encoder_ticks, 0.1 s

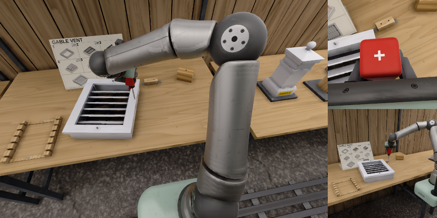R joints 21 34 72 108 95 -71 -74, 569 195 270, 66 -26 -70, -37 -93 0, 42. Torso joints 510. Base. Camera 7 137 695, 62 -10 -78, -17 -99 0
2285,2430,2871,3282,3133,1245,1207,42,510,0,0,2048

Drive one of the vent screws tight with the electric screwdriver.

2197,2426,2868,3275,3162,1198,1244,32,510,0,0,2048
